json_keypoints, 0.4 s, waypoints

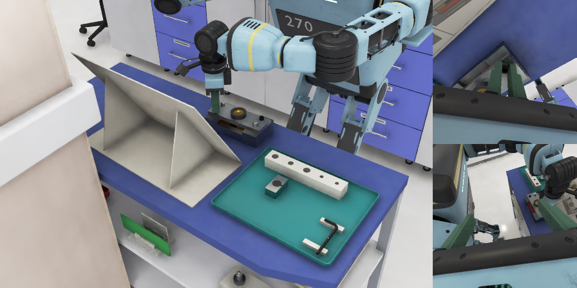R 262 -234 349, 8 88 -46, 100 -8 3, 110. L 453 -93 67, 1 -2 -100, -74 -67 0, 11. Base. Camera 1270 664 839, -57 -53 -63, -65 76 -6
{"right": {"points": [251.6, -339.5, 404.9, 197.0, -228.2, 347.8, 326.5, -238.8, 351.1]}, "left": {"points": [451.2, -91.3, 187.1, 440.9, -103.6, 67.1, 464.3, -82.7, 67.1]}, "base": [0.0, 0.0, 0.000]}

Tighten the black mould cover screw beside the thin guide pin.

{"right": {"points": [251.4, -338.9, 405.1, 196.7, -227.8, 347.9, 326.2, -238.3, 351.2]}, "left": {"points": [450.4, -90.2, 187.0, 441.9, -89.5, 66.9, 462.0, -93.2, 67.2]}, "base": [0.1, 0.0, 0.000]}
